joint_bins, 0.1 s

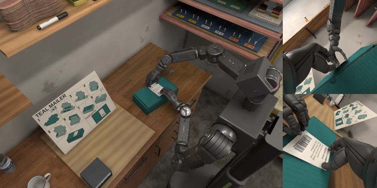R joints 90 25 -108 66 126 -45 -45, 608 -60 999, -3 2 -100, 33 94 1, 43, tips 13 11 104, 18 66 105, 3 67 105, -11 67 102, -23 69 92. L joints 13 13 -55 111 -63 -49 70, 501 -40 1021, 84 -15 -52, -50 13 -86, 16, tips 13 -25 104, 18 -54 105, 4 -53 105, -11 -54 102, -24 -55 91. Torso joints 802. Base. Camera 79 697 2082, 39 -47 -79, -76 -65 1

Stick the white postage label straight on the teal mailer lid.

128 128 128 128 128 128 128 90 128 128 128 128 128 128 128 128 128 128 128 128 128 128 128 122 136 129 140 130 126 125 52 128 128 128 128 128 128 128 128 128 128 128 128 128 128 128 128 128 128 128
